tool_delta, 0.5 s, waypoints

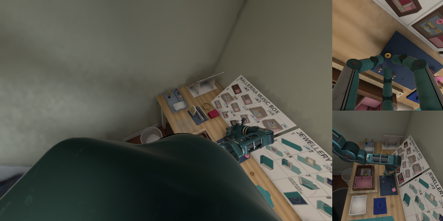R 450 770 212, 0 100 0, 48 0 -87, 22, tips 0 -19 153, 17 10 153, -17 10 152. Base. Camera 1607, 0 88 48, 100 0 0

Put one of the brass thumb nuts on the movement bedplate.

R500502533500500500501t500500500i500500499m500500499 B500500500
